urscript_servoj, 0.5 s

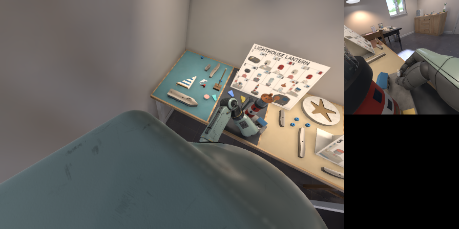R joints -20 14 88 -58 -98 141, 638 -28 53, 66 -32 -68, -44 -90 0, 1, tips 22 42 148, 24 72 150, 8 54 76, -14 51 67. Torso joints 667. Base. Head 53 63. Camera 68 51 787, 28 37 -89, 80 -60 0
servoj([-0.3463, 0.2514, 1.5409, -1.0107, -1.7178, 2.4590])
rq_move(252)
set_thumb([0.022, 0.042, 0.148])
set_index([0.024, 0.072, 0.150])
set_middle([0.008, 0.054, 0.076])
set_ring([-0.014, 0.051, 0.067])
set_torso([0.667])
set_base([0.000, 0.000, 0.0000])
set_head([0.9251, 1.0948])

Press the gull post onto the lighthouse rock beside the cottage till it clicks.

servoj([-0.3461, 0.2516, 1.5437, -1.0096, -1.7206, 2.4535])
rq_move(241)
set_thumb([0.022, 0.038, 0.148])
set_index([0.023, 0.077, 0.150])
set_ring([-0.013, 0.051, 0.068])
set_base([0.000, 0.000, 0.0001])
